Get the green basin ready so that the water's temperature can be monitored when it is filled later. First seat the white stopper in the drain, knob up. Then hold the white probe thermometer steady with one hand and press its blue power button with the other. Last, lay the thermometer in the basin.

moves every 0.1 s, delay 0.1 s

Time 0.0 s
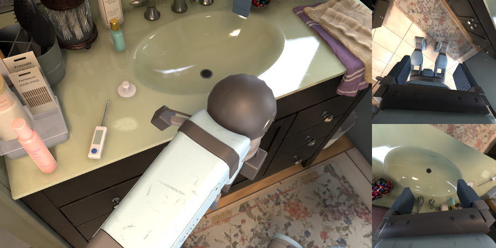C557 R542626416500600500446500416094e641595417 L518623302500600500554500584094e462601223

hold
R497502499500501500500
R491506498500503500495
R481512497500506500500
R471519496500511500495
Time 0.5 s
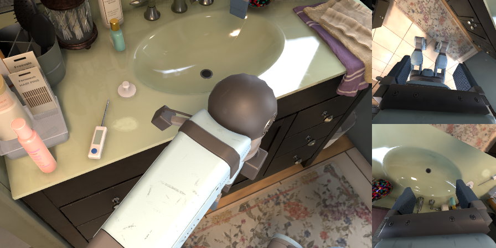C557 R539628415500600500443500418089e639595417 L518623302500600500554500584094e462601223

R464524494500515500500
R461526493500517500496
R459526492500518500500
R458528491500518500496
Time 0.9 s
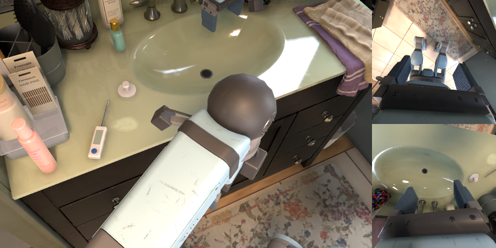C557 R523639412501600500426500433080e625596416 L518623302500600500554500584094e462601223

R458529491500518501500e458503492
R459528492501518501496e461505491
R461525492501519501500e461508490
R462524492500519501497
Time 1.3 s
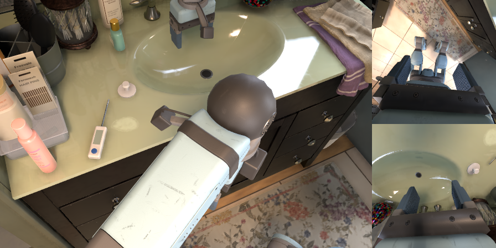C557 R505651408500600500410500456072e607599413 L518623302500600500554500584094e462601223

R461524493500518500500
R460523493500518500495
R459522493500519501500
R458521494501519501496
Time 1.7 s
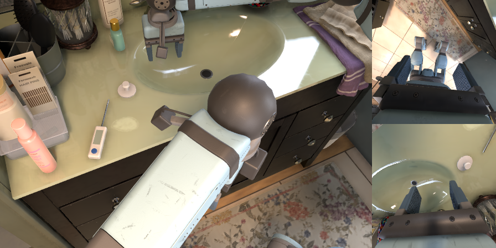C557 R488661404501600499401501483064e589604406 L518623302500600500554500584094e462601223

R458521495501518500500
R460521495500518500496
R464523495500517501500
R470525496501514501500
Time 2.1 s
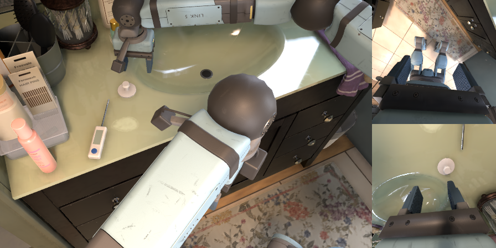C557 R470671401501600499401501511056e571611394 L518623302500600500554500584094e462601223

R480524498501510500500
R490519500500507500500
R497511501500504501500
hold
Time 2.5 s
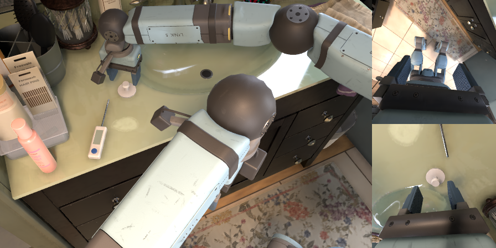C557 R463680400501600500403501525056e560618383 L518623302500600500554500584094e462601223

R501500500
hold
R500500500500500500496
R500504501
